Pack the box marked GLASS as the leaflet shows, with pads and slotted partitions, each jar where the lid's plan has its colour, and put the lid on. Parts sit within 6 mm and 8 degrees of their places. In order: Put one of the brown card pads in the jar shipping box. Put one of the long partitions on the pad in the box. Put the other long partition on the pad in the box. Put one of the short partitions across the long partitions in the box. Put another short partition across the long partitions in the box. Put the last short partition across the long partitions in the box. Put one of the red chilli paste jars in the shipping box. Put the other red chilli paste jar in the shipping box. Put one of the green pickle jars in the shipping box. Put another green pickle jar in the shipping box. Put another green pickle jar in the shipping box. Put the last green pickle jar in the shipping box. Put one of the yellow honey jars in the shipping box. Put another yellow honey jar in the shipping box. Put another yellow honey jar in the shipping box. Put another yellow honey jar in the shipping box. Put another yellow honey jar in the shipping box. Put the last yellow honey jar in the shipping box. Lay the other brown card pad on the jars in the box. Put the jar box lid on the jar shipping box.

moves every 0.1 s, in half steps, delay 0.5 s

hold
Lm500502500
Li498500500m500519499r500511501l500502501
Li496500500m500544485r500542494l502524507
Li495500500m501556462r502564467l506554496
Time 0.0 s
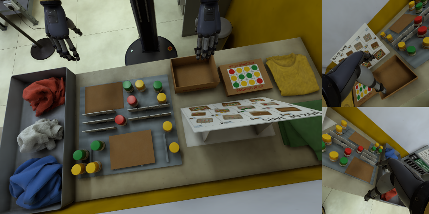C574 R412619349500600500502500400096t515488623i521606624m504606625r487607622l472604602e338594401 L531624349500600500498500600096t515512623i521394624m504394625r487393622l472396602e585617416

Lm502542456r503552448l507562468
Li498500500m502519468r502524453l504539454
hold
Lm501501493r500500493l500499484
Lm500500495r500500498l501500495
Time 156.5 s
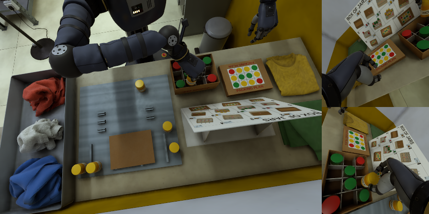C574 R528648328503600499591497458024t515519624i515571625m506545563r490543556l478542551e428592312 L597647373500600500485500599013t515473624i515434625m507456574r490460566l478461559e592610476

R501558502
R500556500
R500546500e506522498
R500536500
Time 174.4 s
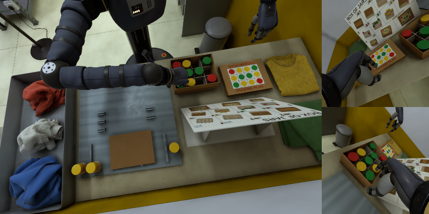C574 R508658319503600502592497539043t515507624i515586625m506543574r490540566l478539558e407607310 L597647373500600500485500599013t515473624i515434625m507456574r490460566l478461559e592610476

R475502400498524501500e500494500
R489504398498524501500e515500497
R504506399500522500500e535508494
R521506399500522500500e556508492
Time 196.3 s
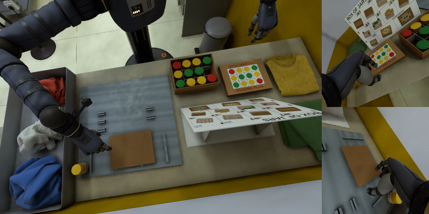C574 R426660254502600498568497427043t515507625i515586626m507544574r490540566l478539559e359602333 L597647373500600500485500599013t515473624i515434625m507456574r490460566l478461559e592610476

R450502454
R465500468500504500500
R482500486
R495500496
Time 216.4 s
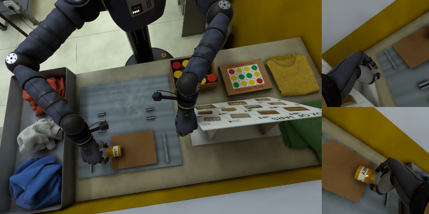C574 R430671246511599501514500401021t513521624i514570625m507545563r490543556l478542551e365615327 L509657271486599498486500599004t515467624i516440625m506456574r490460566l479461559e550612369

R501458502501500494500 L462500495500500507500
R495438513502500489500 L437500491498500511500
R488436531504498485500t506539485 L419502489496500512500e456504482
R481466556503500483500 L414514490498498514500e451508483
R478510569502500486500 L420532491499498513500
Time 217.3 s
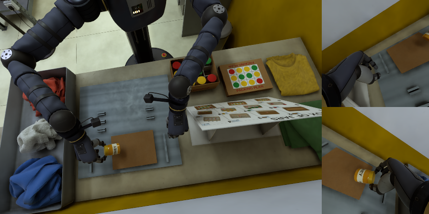C574 R429659253521598503514500401021t513521624i516570625m507545563r490543556l478542551e358612333 L493658269477597497485500599004t515467624i516440625m506456574r490460566l479461559e540614365

R500520500 L501518502
R498508501t507539485
hold
hold
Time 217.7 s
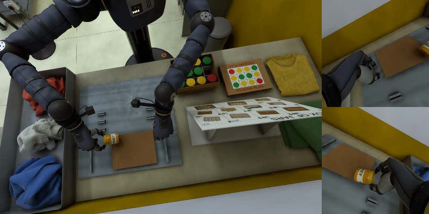C574 R427671259525597504515500401021t514521624i516570625m507545563r490543556l478542551e354614338 L485671268474597497485499599004t515467624i516440625m506456574r490460566l479461559e534621364

hold
R506488501t505537487i505464485
R511478502t504532490i504468488
R517472503t504529491i504471489
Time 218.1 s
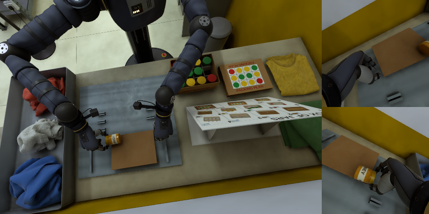C574 R427673259526597504515500401022t515521624i516570625m507545563r490543556l478542551e354614338 L485673268474596497485500599004t515467624i516440625m506456574r490460566l479461559e534623365

R520474503t503527492i503473491
R521476505t503525493i502474491
R522476504t503524494i501475492
R525478504t502523494i503476493
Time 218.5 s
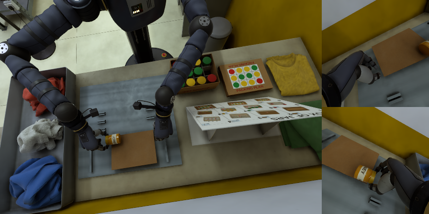C574 R428671260526597504515501401022t516521624i516570625m507545563r490543556l478542551e354614338 L485673268474596497485500599004t515467624i516440625m506456574r490460566l479461559e534622365

R526482506i503477493
R526486506t501523495i504478494
R529488506t501522495
R529492506e514494485
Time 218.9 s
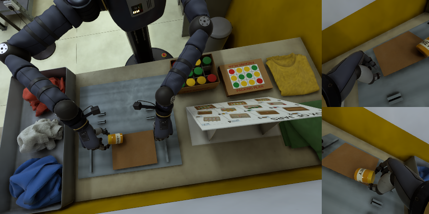C574 R432667260525597504515501401022t516520624i515570625m507545563r490543556l478542551e356614336 L485673268474596497485499599004t515467624i516440625m506456574r490460566l479461559e534622365

R529492506t501522495
R527492510
R522490514
R510484517
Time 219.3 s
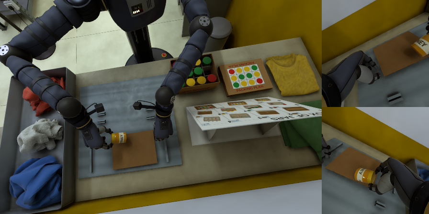C574 R437663261525597504515501401022t517520624i515570625m507545563r490543556l478542551e358614333 L485673268474596497485500599004t515467624i516440625m506456574r490460566l479461559e534622365

R501482522498500501500
R493488532499502508500
R489494540498500514500
R487500544496500518500
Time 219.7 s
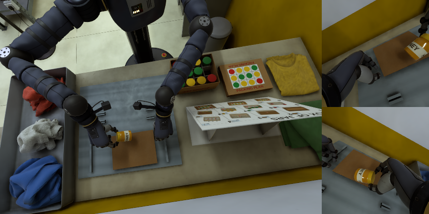C574 R443662263525597504515501401023t516520625i516570626m507545563r490543556l478542551e360613331 L485673268474596497485500599004t515467624i516440625m506456574r490460566l479461559e534622365

R486502546496500518500
R486504546496500518500
R488504545496500518500
R490504541496500515500
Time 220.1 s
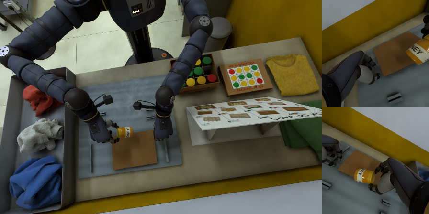C574 R443659270520598503514500401023t516520625i516570626m507545563r490543556l478542551e359612333 L485673268474596497485499599004t515467624i516440625m506456574r490460566l479461559e534622365

R492502533496500512500
R494500519499500508500
hold
hold
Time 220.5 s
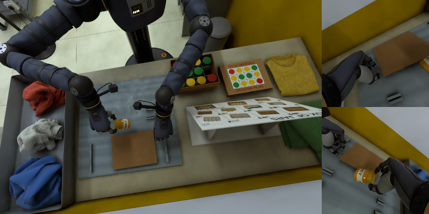C574 R440660278508600499514498401023t516520625i516570626m507545563r490543556l478542551e357612335 L485673268474596497485499599004t515467624i516440625m506456574r490460566l479461559e534622365

hold
hold
hold
hold
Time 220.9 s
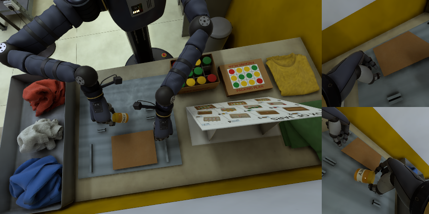C574 R438660284500600497514497401023t516520625i516570626m507545563r490543556l478542551e356612335 L485673268474596497485500599004t515467624i516440625m506456574r490460566l479461559e534622365

R503502500499500508500
R504506502497500517500
R506508501496500525500
R507510500496500532500e543496460
R508510501496500532500e550498460
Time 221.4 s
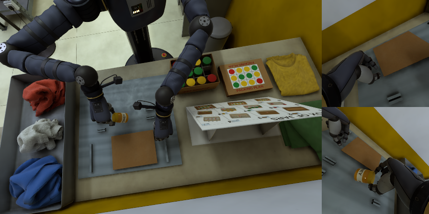C574 R438660284499600497514497401023t516520625i516570626m507545563r490543556l478542551e356612335 L485673268474596497485500599004t515467624i516440625m506456574r490460566l479461559e534622365

R506508501496500530500
R504508502498500521500
R501506502498500511500
R501508502499500506500
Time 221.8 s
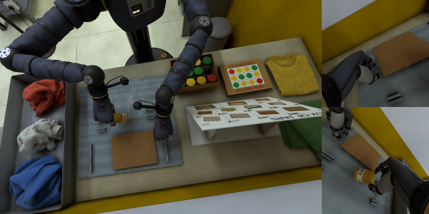C574 R438663284479598494515497401023t516520625i516570626m507545563r490543556l478542551e363613329 L485673268474596497485500599004t515467624i516440625m506456574r490460566l479461559e534623365

R501510502
R503510500501500494500
R506506501502500489500
R508500501501500484500
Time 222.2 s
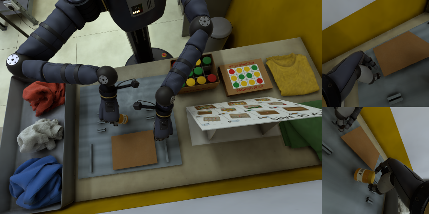C574 R438664284466594492515498401023t516520625i516570626m507545563r490543556l478542551e370613324 L485673268474596497485500599004t515467624i516440625m506456574r490460566l479461559e534623365

R511498502503500480500
R512498504504500478500
R512498504503500476500
R512500504503500476500
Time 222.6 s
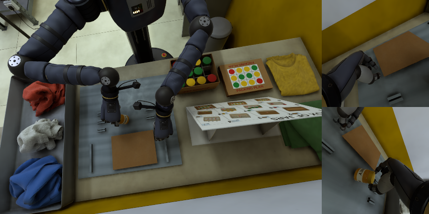C574 R439666284471595493515498401023t516520625i516570626m507545563r490543556l478542551e370614324 L485673268474596497485500599004t515467624i516440625m506456574r490460566l479461559e534623365

R511500502502500479500
R511500502502500482500
R508500501501500484500
hold
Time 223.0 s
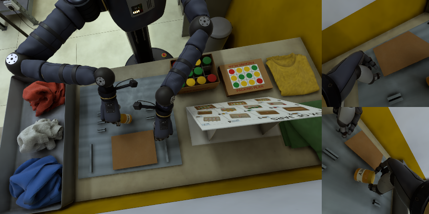C574 R442666285487599495515497401023t516520625i516570626m507545563r490543556l478542551e366614327 L485673268474596497485500599004t515467624i516440625m506456574r490460566l479461559e534623365

R501498502500500497500
hold
hold
hold
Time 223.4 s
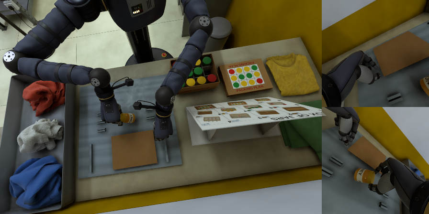C574 R445667285499600497514497401023t516520625i516570626m507545563r490543556l478542551e363615329 L485673268474596497485500599004t515467624i516440625m506456574r490460566l479461559e534623365

hold
hold
R500492500500498503500
R500486500497496510500
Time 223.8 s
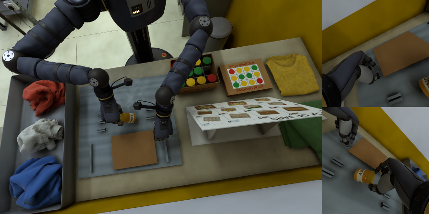C574 R445667285500600497514497401023t516520625i516570626m507545563r490543556l478542551e362615330 L485673268474596497485500599004t515467624i516440625m506456574r490460566l479461559e534623365

R500488500496494518500
R500494503494492526500
R500498503492490533500
R500498503490490534500e537492473
R498498501490490534500
R498498501491490536500
R497500502491488536500
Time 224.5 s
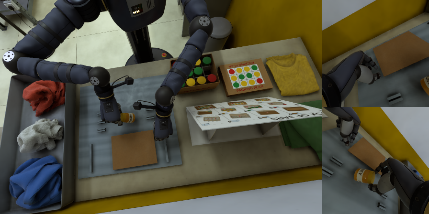C574 R444665285487599494519496402023t516520625i516570626m507545563r490543556l478542551e365614327 L485673268474596497485500599004t515467624i516440625m506456574r490460566l479461559e534623365

R497500502490488534500
R497500502490490534500
R498500504490490534500
R500500503492490530500
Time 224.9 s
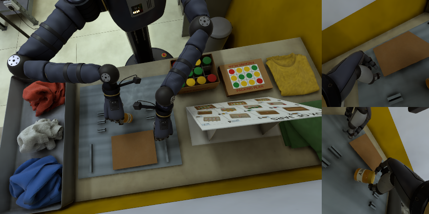C574 R443664285466593486527495404023t516520625i516570626m507545563r490543556l478542551e373614321 L485673268474596497485500599004t515467624i516440625m506456574r490460566l479461559e534623365

R500502503493492525500t500522495i502479494
R498504501497496517500
R498508501499498508500
R498512501
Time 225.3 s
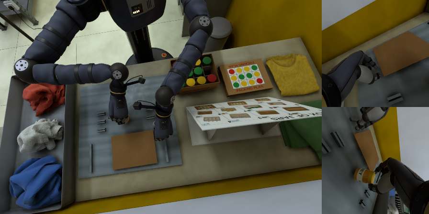C574 R441664285445580476536496407023t516520625i516570626m507545563r490543556l478542551e380614318 L485673268474596497485500599004t515467624i516440625m506456574r490460566l479461559e534623365

R500514500
R500508500500500500500
hold
R501500502
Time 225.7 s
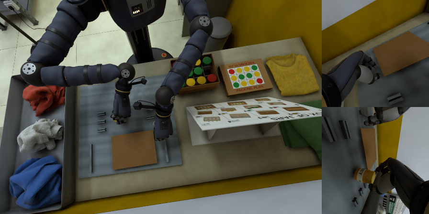C574 R441664285434569470541499409023t515520625i515570625m507545563r490543556l478542551e384615316 L485673268474596497485500599004t515467624i516440625m506456574r490460566l479461559e534623365

hold
hold
hold
hold
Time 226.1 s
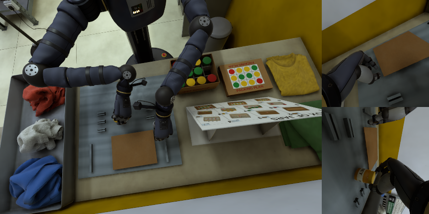C574 R441667285434568469541499409023t515520624i514570625m507545563r490543556l478542551e384616316 L485673268474596497485500599004t515467624i516440625m506456574r490460566l479461559e534623365

Rt501511498i502489498 L500478500
Rt501500500i500499500 L501454502500500497500
Rt500498500i500501500 L505430507e511454495
Rt500497500i500503500 L510418515499500496500
Rt500497500i500504500 L531430537501500494500
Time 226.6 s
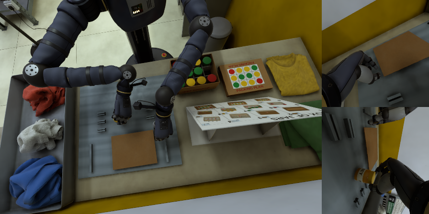C574 R441667285434568469541499409023t514520624i514570625m507545563r490543556l478542551e384616316 L485673268474596497485499599004t515467624i516440625m506456575r490460566l479461559e534623365

Rt500494500i500509500m500499503r500499502l500499501 L552452559501500494500
R500496500503500493500t500488500i500514500m500499507r500497503l501497503 L565472571502500496500
R500494500507500485500t500491500m500499509r500498506l501498505 L570486578502502496500e597488546
R498490501510500476500t500495500r500499504l500499504 L570492581502502496500e592490553
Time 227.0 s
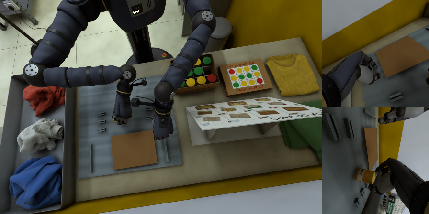C574 R441667285434568469541499409027t515517625i514572626m507545563r490543556l478542551e384616316 L487658270477597496485500599004t515467624i516440625m506456574r490460566l479461559e537614365

R498488501512500469500m499500505r500500503l500500502 L570494581504500495500e583488559
R497488500513500466500i501500500r500500502l500500503e448488527 L570494578504500495500
R496486498514502465500 L573494575502500496500
R499486498514502465500m500500501r500500502l500500503 L577492573502502496500
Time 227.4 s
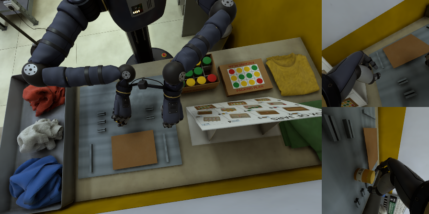C574 R441666285437572471541499409042t515507625i514585626m507543569r490540559l479539553e382615317 L499652284480598496485500599004t515467624i516440625m506456574r490460566l479461559e557610372

R497488500513500464500r500500502 L581494570504502495500
R497488500513500464500r500500502 L586496562504500495500
R496488501514500465500r500500502l501500501 L590496554502500496500e550492577
R496490498513502466500e459494536 L594496546501500494500
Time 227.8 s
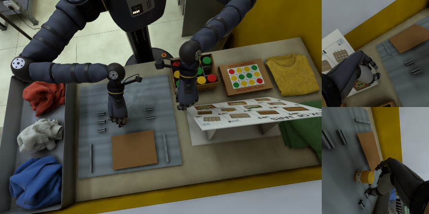C574 R441664285460589481540498408044t515506625i515586626m506543574r490540563l479539558e371613323 L517651303484599497485501599004t515467624i516440625m506456574r490460566l479461559e574608386

R496490498512502469500 L598496541501500494500
R497494500510500476500 L598496538502500496500
R497498500506500484500 L599498535502500496500
L599496532502500496500
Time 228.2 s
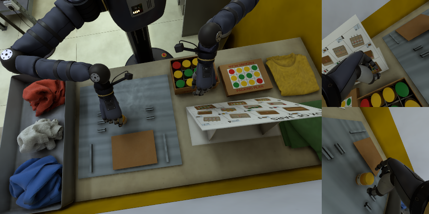C574 R441662285485598491539497408044t515506625i515586626m506543574r490540565l479539559e361612330 L536649315487599498485500599004t515467624i516440625m506456574r490460566l479461559e587608402

R502498499 L599498532501500494500
R503498500502500499500 L600496534501500494500
R500498500 L600496534501500494500
L599496532
